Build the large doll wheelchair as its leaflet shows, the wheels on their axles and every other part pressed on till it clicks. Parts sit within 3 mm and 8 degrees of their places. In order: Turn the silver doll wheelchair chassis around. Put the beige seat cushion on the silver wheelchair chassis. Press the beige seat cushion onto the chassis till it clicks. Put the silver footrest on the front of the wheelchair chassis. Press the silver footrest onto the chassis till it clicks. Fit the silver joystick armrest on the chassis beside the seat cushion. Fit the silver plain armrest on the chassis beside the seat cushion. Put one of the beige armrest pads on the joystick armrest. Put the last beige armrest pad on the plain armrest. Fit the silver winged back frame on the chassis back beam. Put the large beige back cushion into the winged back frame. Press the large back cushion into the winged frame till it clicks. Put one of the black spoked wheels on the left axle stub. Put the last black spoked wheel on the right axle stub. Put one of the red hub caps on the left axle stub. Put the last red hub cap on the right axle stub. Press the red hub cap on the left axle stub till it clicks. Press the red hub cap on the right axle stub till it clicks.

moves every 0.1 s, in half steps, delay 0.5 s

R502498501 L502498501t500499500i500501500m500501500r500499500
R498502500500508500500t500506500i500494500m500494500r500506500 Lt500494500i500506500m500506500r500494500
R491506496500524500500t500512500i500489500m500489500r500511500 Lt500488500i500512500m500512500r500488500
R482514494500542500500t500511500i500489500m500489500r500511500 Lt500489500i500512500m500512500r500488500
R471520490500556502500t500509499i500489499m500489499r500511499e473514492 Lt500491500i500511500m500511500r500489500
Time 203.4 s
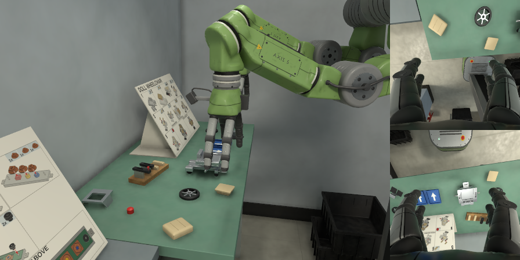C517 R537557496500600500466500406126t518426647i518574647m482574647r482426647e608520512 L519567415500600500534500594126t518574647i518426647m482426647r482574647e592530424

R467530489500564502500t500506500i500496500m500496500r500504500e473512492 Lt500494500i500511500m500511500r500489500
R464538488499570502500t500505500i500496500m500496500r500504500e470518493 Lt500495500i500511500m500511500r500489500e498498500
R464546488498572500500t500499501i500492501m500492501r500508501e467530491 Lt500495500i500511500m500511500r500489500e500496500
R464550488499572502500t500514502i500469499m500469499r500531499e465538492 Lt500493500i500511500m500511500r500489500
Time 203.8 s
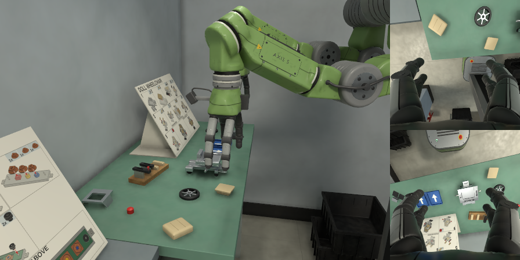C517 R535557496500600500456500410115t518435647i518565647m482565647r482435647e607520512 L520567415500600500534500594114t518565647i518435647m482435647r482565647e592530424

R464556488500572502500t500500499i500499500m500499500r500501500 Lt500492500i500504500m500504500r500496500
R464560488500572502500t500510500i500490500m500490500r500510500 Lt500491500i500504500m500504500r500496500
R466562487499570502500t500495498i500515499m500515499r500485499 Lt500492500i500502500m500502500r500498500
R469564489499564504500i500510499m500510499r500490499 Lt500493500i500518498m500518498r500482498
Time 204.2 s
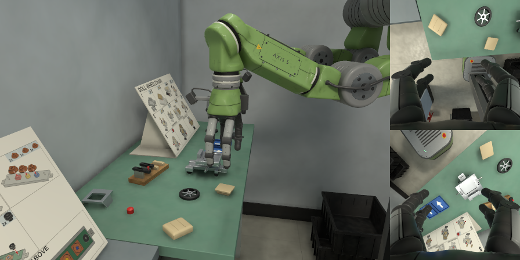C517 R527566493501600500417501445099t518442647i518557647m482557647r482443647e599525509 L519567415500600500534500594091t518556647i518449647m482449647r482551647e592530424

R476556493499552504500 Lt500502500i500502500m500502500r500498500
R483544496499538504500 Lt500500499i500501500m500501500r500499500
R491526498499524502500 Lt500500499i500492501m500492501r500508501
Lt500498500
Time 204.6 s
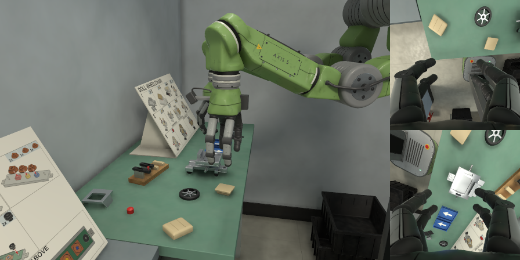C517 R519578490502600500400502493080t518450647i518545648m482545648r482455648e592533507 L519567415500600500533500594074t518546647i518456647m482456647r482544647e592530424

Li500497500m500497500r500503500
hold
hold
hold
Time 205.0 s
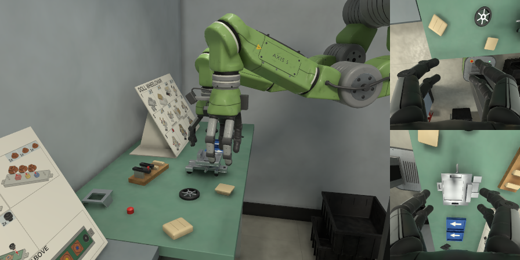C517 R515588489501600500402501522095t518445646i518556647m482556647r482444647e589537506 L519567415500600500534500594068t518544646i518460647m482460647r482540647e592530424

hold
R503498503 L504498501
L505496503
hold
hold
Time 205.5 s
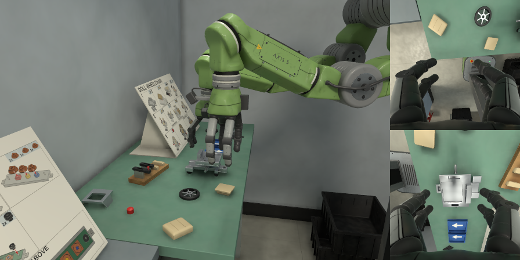C517 R515588489500600500403500523095t518445646i518556647m482556647r482444647e589537507 L519567415500600500534500594070t518543647i518457647m482457647r482543647e592530424

hold
R504518499
R503540497
R504550499
R502544501
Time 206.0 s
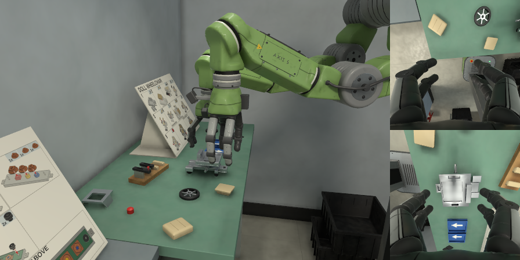C517 R515588489500600500403500523095t518445646i518556647m482556647r482444647e589537507 L520567415500600500534500594070t518543647i518457647m482457647r482543647e592530424

R502534501
R502522501
R502510501500500502500
R504504501
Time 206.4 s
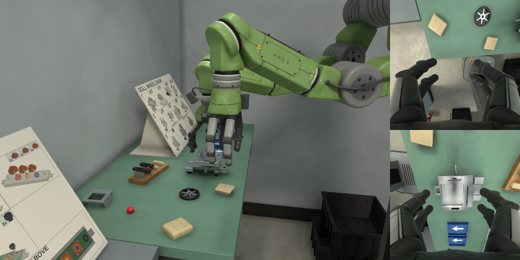C517 R515595489500600500403500523095t518445646i518556647m482556647r482444647e589540507 L520567415500600500534500594070t518543647i518457647m482457647r482543647e592530424

hold
hold
Rt500506501i500498500m500498500r500502500
R502498500t500512501i500492500m500492500r500508500
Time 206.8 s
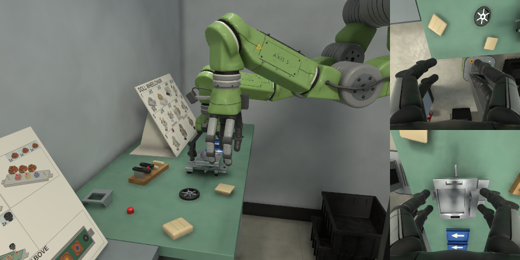C517 R515600489500600500403500523095t518445646i518556647m482556647r482444647e590541507 L520567415500600500534500594070t518543647i518457647m482457647r482543647e592530424

Rt500513500i500489500m500489500r500511500
Rt500508500i500488500m500488500r500512500
Ri500495500m500495500r500505500
Rt500490500i500501500m500501500r500505500
Rt500507499i500479497m500479497r500521497
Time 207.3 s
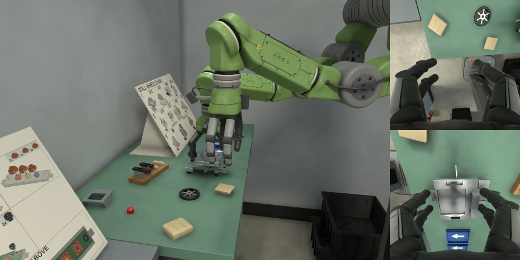C517 R515600489500600500403500523092t518448647i518555647m482555647r482445647e590542507 L520567415500600500534500594070t518543647i518457647m482457647r482543647e592530424

Rt500525495i500455488m500455488r500544488
Rt500542489i500441475m500440475r500558475
Rt500534491i500448480m500447480r500555478
R502494501500498500500t500527495i500457487m500456487r500546486
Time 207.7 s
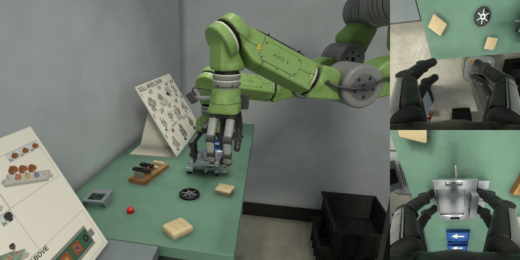C517 R515600488500600500403500523074t518456647i518546647m482546647r482455647e590542507 L520567415500600500534500594070t518543647i518457647m482457647r482543647e592530424

R500480502500490500500t500520497i500466492m500465492r500537491
R500466502500476500500t500514499i500473495m500472495r500530494
R500466502500454500500t500511500i500477497m500477497r500525496
R500476502500438500500t500509500i500480497m500479497r500523497
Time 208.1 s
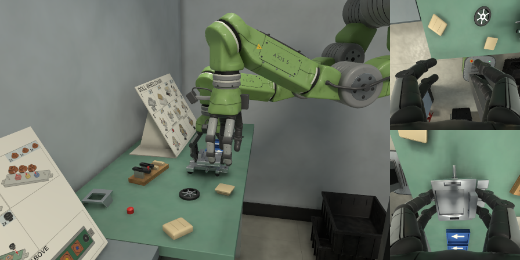C517 R515601488500600500403500523069t518456646i518541646m482542646r482457646e590542507 L520567415500600500534500594070t518543647i518457647m482457647r482543647e592530424

R499482502500428500500i500481498m500480498r500523497
R499486502500424500500t500513499i500477496m500476496r500528495
R499486502500422500500t500515498i500474495m500473495r500531494
R499490502500422500500t500516498i500473495m500472495r500532494
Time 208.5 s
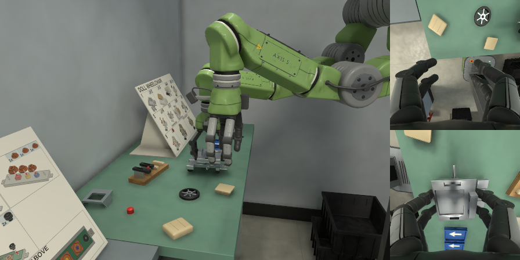C517 R515597489500600500401500515070t518456646i518542646m482542646r482457646e590540506 L520567415500600500534500594070t518543647i518457647m482457647r482543647e592530424

R499492502500424500500
R499494502500424500500t500514499i500474496m500474496r500529495
R499494502500422500500t500513499i500476496m500475496r500528495
R499494502500422500500m500476496r500527495
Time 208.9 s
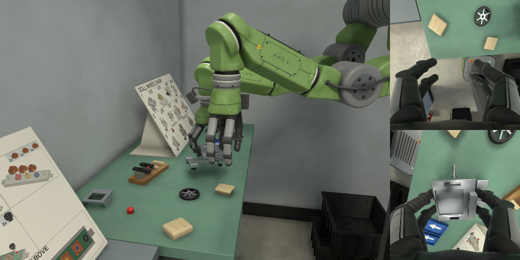C517 R514593489500600500408500460071t518455647i518542646m482542647r482456647e589537507 L520567415500600500534500594070t518543647i518457647m482457647r482543647e592530424

R499496502500422500500t500512499i500477496r500526496e496482501
R500498502500424500500r500527495
R499498502500424500500m500477496
R500500502500424500500 L504500501
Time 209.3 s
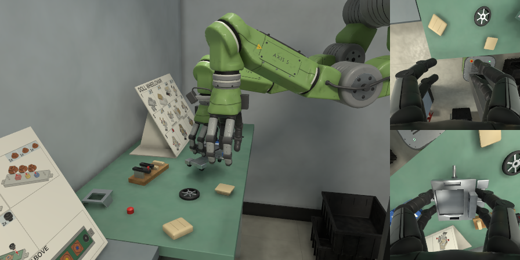C517 R513592489500600500443500418070t518455647i518542646m482542647r482456647e588535507 L520567415500600500534500594070t518543647i518457647m482457647r482543647e592530424

R499502502500422500500
R499504502500422500500
R499504502499422502500
R499506502499422502500
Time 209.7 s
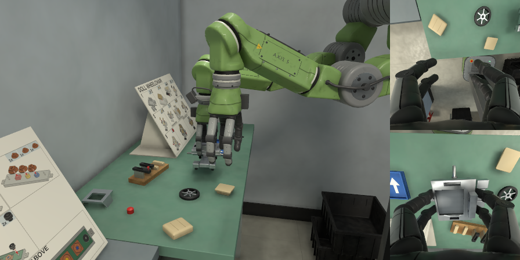C517 R512592489500600500489500401070t518455647i518542646m482542647r482456647e588532507 L520567415500600500533500594070t518543647i518457647m482457647r482543647e592530424

R500510502500424500500
R500512502500430500500
R500510502500444500500
R500508502500458500500
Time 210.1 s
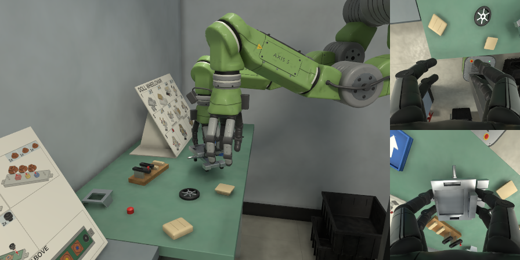C517 R511593490500600500549500413070t518455647i518542646m482542647r482456646e587530507 L520567415500600500534500594070t518543647i518457647m482457647r482543647e592530424

R500510502500472502500e496494499
R502516501500484502500
R502518501500492500500
R502516501500496500500
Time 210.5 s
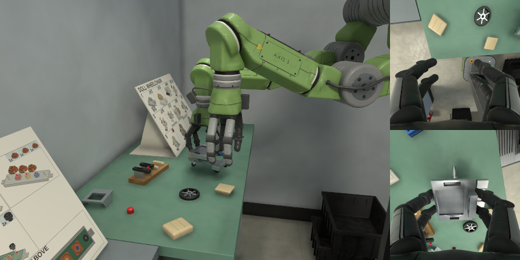C517 R511595490500600500583500444070t518455647i518542646m482542647r482456646e586530507 L520567415500600500534500594070t518543647i518457647m482457647r482543647e592530424

R502508501
hold
hold
R502500500t500506500i500488499m500488499r500514499
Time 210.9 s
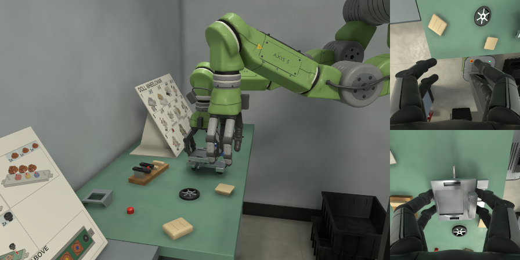C517 R510598490500600500594500465070t518455647i518542646m482542647r482456646e586529507 L520567415500600500534500594070t518543647i518457647m482457647r482543647e592530424

Rt500501500i500500501m500500501r500501500
Rt500499500i500501500m500501500r500499500
Rt500498500i500501500m500501500r500499500
R504500501t500498500i500502500m500502500r500498500
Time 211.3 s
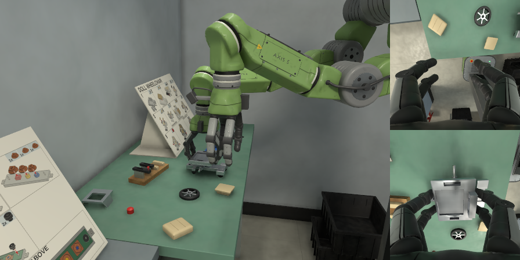C517 R510600490500600500594500466070t518455647i518542646m482542647r482456646e586530507 L520567415500600500534500594070t518543647i518457647m482457647r482543647e592530424

Rt500497500i500502500m500502500r500498500
Rt500495500i500507500m500507500r500494500
Rt500496500m500506500r500495500
Rt500498500r500497500
hold
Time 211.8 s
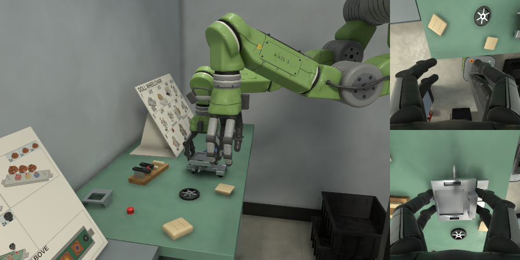C517 R510601490500600500594500466075t518453647i518544647m482545647r482454646e585530506 L520567415500600500534500594070t518543647i518457647m482457647r482543647e592530424

R502486501
R502466501
R504454491500490500500
R510454471500476500500
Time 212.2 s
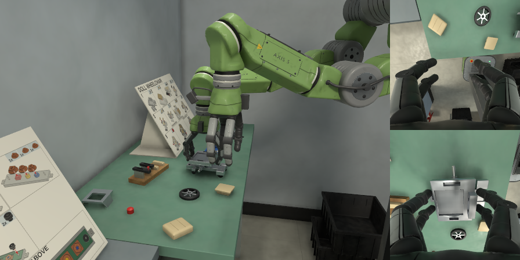C517 R511601490500600500594500466085t518448647i518550647m482550647r482449647e586530506 L520567415500600500534500594070t518543647i518457647m482457647r482543647e592530424

R516464447500458500500
R520480426500442500500
R522496411500432498500
R523504404500428500500
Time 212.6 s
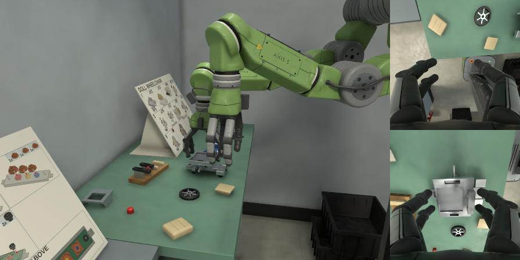C517 R511595489500600500595500469086t518449647i518551647m482551647r482449647e586528506 L520567415500600500534500594070t518543647i518457647m482457647r482543647e592530424

R524514408500428500500
R523522415498432500500 L502498501
R518524428498444500500
R514520447498460500500
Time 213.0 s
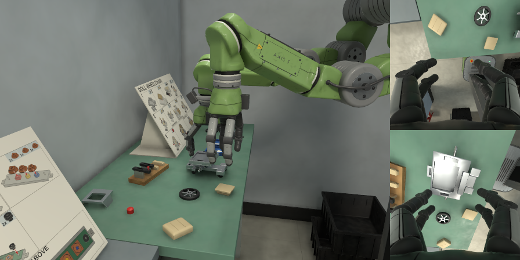C517 R514591475500600500600500506086t518449647i518551647m482551647r482449647e587525500 L520567415500600500534500594070t518543647i518457647m482457647r482543647e592530424

R509514469498476500500e498506484
hold
hold
hold
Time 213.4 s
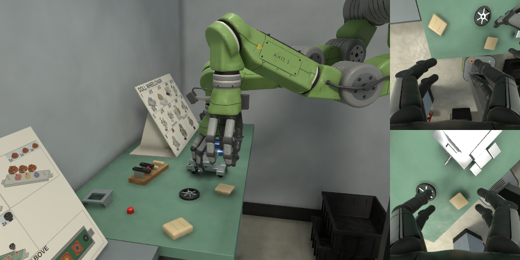C517 R518595457500600500586500551086t518449647i518551647m482551647r482449647e587523491 L520567415500600500534500594070t518543647i518457647m482457647r482543647e592530424

hold
B501503500
B502510500
R502498500 B504521500
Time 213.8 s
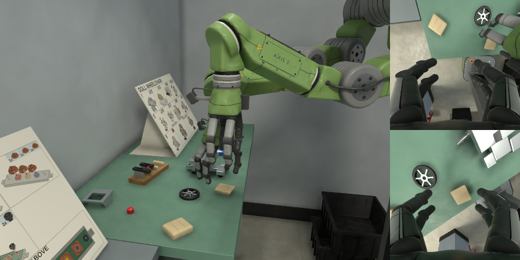C517 R519597453500600500580500560086t518449647i518551647m482551647r482449647e587524489 L520567415500600500534500594070t518543647i518457647m482457647r482543647e592530424

B506532499
B508542499
B510549499
B511553500
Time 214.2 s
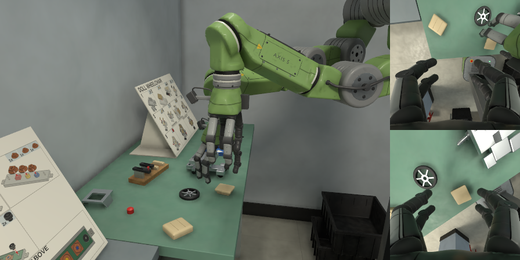C517 R518597452500600499580500560086t518449647i518551647m482551647r482449647e586524487 L519567414500600500534500594070t518543647i518457647m482457647r482543647e591530423

B511555500
B510554499
B510550499
B509543499
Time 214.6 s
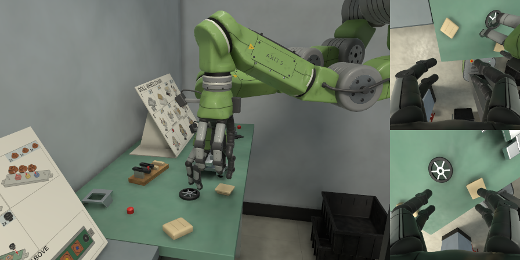C517 R511597441500600499580500560086t518449647i518551647m482551647r482449647e580524478 L512567403500600500534500594070t518543647i518457647m482457647r482543647e586530414

B507535500
B504525500
B502513500
hold
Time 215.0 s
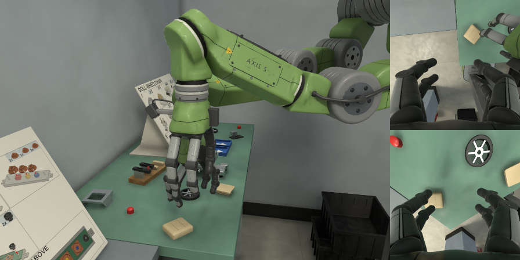C517 R498597418500600500580500560086t518449647i518551647m482551647r482449647e566524454 L499567381500600500534500594070t518543647i518457647m482457647r482543647e571530390

hold
hold
hold
hold
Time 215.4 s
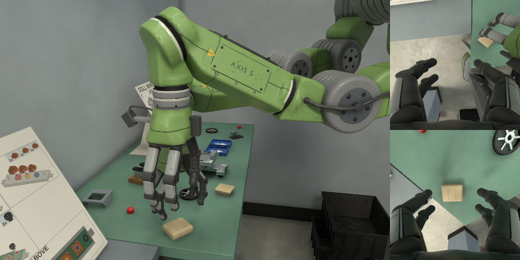C517 R492597409500600500580500560086t518449647i518551647m482551647r482449647e561524446 L493568371500600500534500594070t518543647i518457647m482457647r482543647e566530381

hold
hold
hold
hold
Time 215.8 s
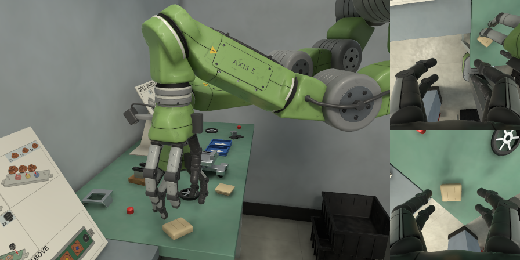C517 R493597410500600499580500560086t518449647i518551647m482551647r482449647e561524445 L494567372500600500534500594070t518543647i518457647m482457647r482543647e566530381

hold
R501520496t500506500i500497500m500497500r500504500
R498540490t500508500i500495500m500496500r500505500
R498550490t500506500m500496500r500505500
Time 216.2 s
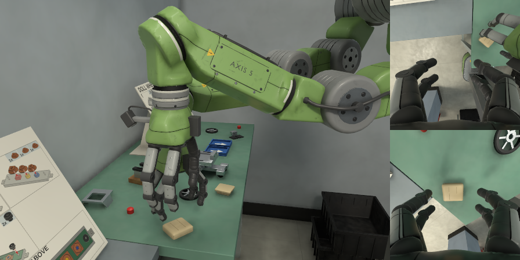C517 R492597409500600500580500560086t518449647i518551647m482551647r482449647e560524445 L493567371500600500534500594070t518543647i518457647m482457647r482543647e566530380

R499544494t500502500i500495500m500496500r500505500
R504534499m500496500
R504522501r500502500
R502510501i500496500m500496500r500505500
